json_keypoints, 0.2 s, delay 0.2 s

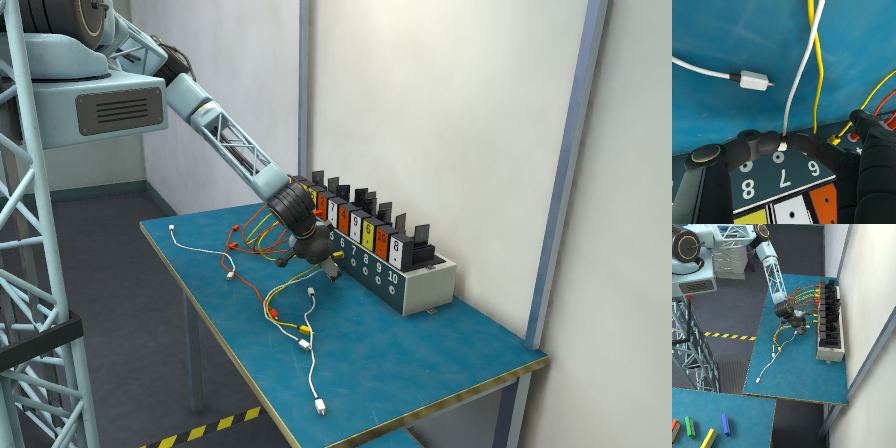R 666 -64 852, 59 9 -80, 28 91 30, 6, tips 0 -16 158, 30 95 176, 0 13 161, -30 95 177. Camera -370 -868 1493, 74 56 -37, 61 -79 4
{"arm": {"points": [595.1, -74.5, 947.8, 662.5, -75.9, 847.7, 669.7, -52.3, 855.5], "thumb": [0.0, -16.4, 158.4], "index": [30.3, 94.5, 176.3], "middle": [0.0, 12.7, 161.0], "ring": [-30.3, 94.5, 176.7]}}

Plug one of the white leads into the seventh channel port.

{"arm": {"points": [595.2, -76.0, 946.9, 664.4, -74.8, 848.3, 669.9, -56.6, 854.4], "thumb": [0.0, -11.0, 154.4], "index": [30.3, 93.5, 176.3], "middle": [0.0, 5.2, 157.0], "ring": [-30.3, 94.0, 176.7]}}
